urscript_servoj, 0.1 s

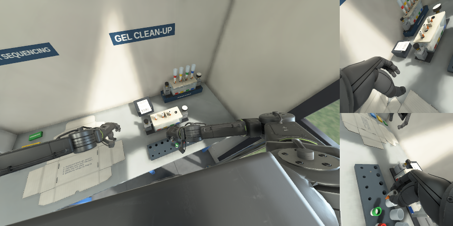R joints 40 51 -88 124 14 -50 48, 352 -86 909, 1 0 -100, 74 67 0, 9, tips 12 27 104, 20 47 106, 5 49 105, -8 34 53, -18 33 47. L joints 74 65 -111 129 22 -51 73, 416 196 983, 1 1 -100, -95 31 -1, 34, tips 13 -16 104, 20 -62 105, 5 -62 105, -9 -34 55, -18 -33 50. Torso joints 873. Base. Head -14 56. Camera 121 -16 1531, 54 -14 -83, -24 -97 0
servoj([0.6920, 0.8924, -1.5404, 2.1649, 0.2520, -0.8661, 0.8409]) # right
rq_move(228) # right
set_thumb([0.012, 0.027, 0.104]) # right
set_index([0.020, 0.047, 0.106]) # right
set_middle([0.005, 0.049, 0.105]) # right
set_ring([-0.008, 0.034, 0.053]) # right
set_little([-0.018, 0.033, 0.047]) # right
servoj([1.2866, 1.1420, -1.9289, 2.2573, 0.3754, -0.8922, 1.2782]) # left
rq_move(148) # left
set_thumb([0.013, -0.016, 0.104]) # left
set_index([0.020, -0.062, 0.105]) # left
set_middle([0.005, -0.062, 0.105]) # left
set_ring([-0.009, -0.034, 0.055]) # left
set_little([-0.018, -0.033, 0.050]) # left
set_torso([0.873])
set_base([0.000, 0.000, 0.0000])
set_head([-0.2436, 0.9782])

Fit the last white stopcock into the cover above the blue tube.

servoj([0.8274, 0.9306, -1.5172, 2.0678, 0.4755, -0.7562, 0.7126]) # right
rq_move(255) # right
set_thumb([0.014, 0.038, 0.101]) # right
set_index([0.019, 0.040, 0.103]) # right
set_middle([0.005, 0.045, 0.103]) # right
set_ring([-0.008, 0.034, 0.051]) # right
set_little([-0.018, 0.033, 0.045]) # right
set_middle([0.004, -0.062, 0.105]) # left
set_base([0.000, 0.000, 0.0001])
